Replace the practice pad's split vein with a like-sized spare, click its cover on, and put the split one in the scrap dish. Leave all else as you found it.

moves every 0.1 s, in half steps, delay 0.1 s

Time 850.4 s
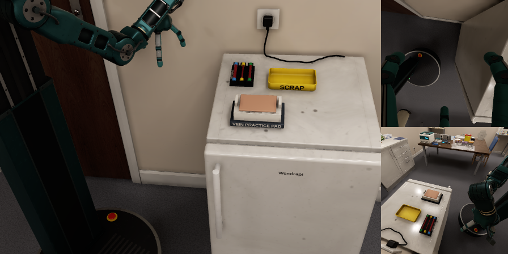C541 R457712600500600500585500447148t500416653i573542653m427542653e430674543

hold
R512500490500506500500
R530502474498514500500
R553504454497526497500
R571504436495536497500
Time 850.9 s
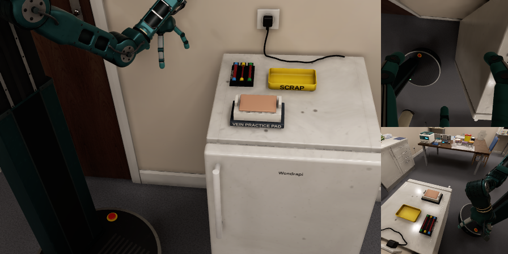C541 R463713594501600498579499438148t500416653i573542653m427542653e432675540

R581504417495544497500
R584504404495548497500
R580504394495550497500
R575502391495550497500
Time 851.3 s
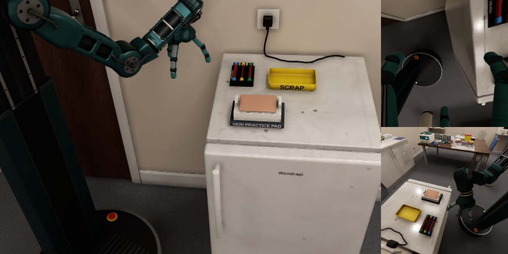C541 R481714574501600494552495415148t500416653i573542653m427542653e438677528

R567504388494550499500
R562502384494552499500
R555502379494554499500
R547502375494554499500
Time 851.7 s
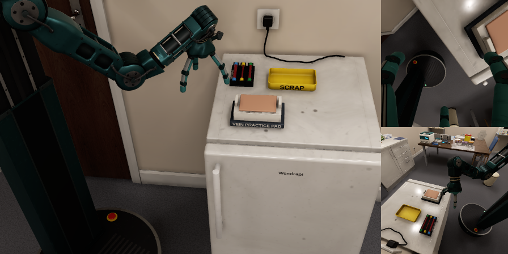C541 R495714548498600491515491402148t500416653i573542653m427542653e441680516

R538502373495552497500
R528502371497554497500
R520500369496556499500
R512500368496556499500
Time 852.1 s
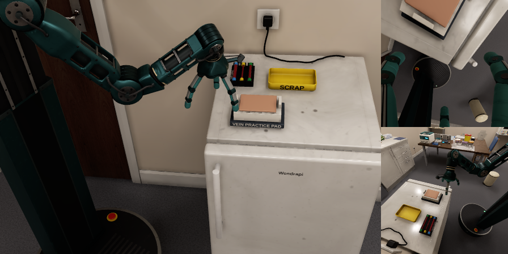C541 R502715520495599489473488404148t500416653i573542653m427542653e440683503

R506500368497554497500
R498500369498556498500
R487500370498556500500
R479498369498558500500
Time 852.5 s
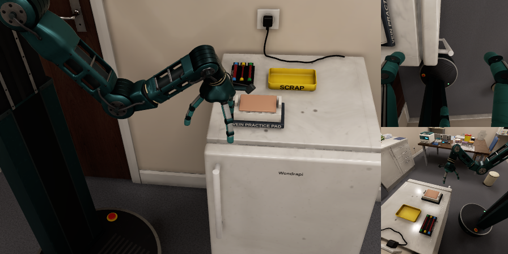C541 R501715491492599491436488424148t500416653i573542653m427542653e436685491

R469498370498558498500
R460498373499558496500
R453498375499560496500
R446498380498560498500
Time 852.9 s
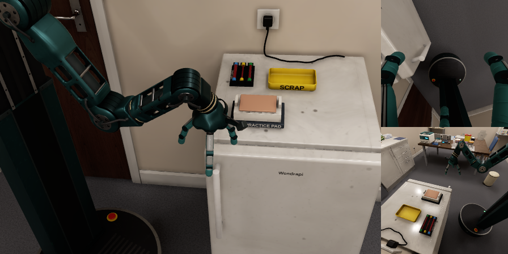C541 R493714463491600496409490460148t500416653i573542653m427542653e429688481

R437496384499560496500
R430496389499560496500
R423494391499562496500
R416494398497562493500
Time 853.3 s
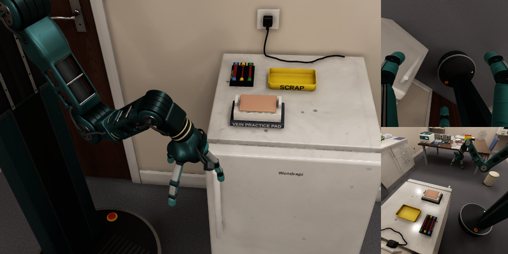C541 R478713438494600500400494506148t500416653i573542653m427542653e420690474

R413494410497558493500
R418494423499550494500
R435494443499540496500
R453496461498530498500
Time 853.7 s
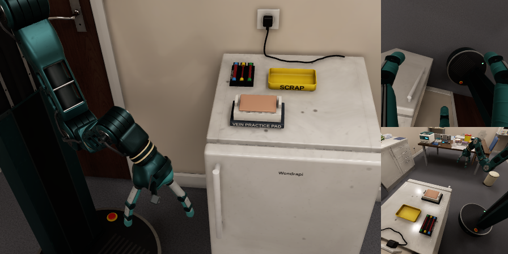C541 R460712421499600501410499543148t500416653i573542653m427542653e411692471

R474498480498516500500
R490498492498506500500
hold
hold
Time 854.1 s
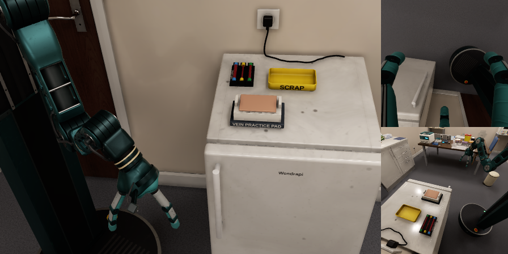C541 R457711418500600500414500550148t500416653i573542653m427542653e410692470

hold
B500500502
B500500507
B500500515
B500500523
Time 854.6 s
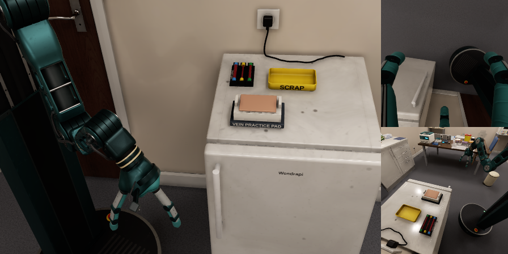C541 R459711420500600500413500548148t500416653i573542653m427542653e411692471

R501500502 B500500531
B500500537
B500500544
B500500550
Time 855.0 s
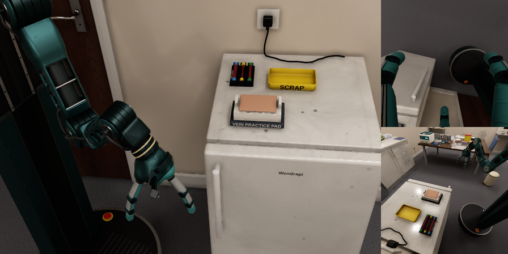C541 R468711430500600500408500539148t500416653i573542653m427542653e415692476

R502500501 B500500556
B500500560
B500500565
B500500570
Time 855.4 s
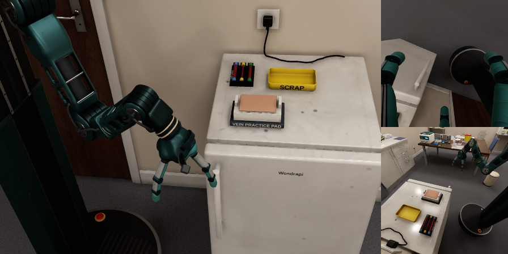C541 R481712449500600500402500521148t500416653i573542653m427542653e420692484

R499500502 B500500574
B500500577
B500500580
B500500582
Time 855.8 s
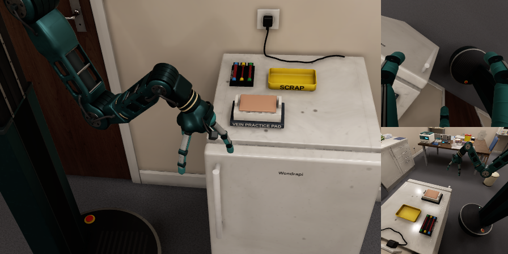C541 R492712475500600500400500498148t500416653i573542653m427542653e424692495

B500500583
B500500583
B500500583
B500500583
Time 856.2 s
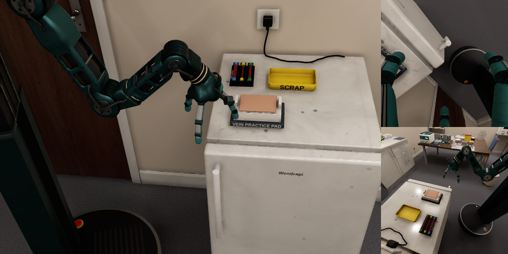C541 R496712506500600500404500473148t500416653i573542653m427542653e426692508

B500500581
B500500578
B500500576
B500500573
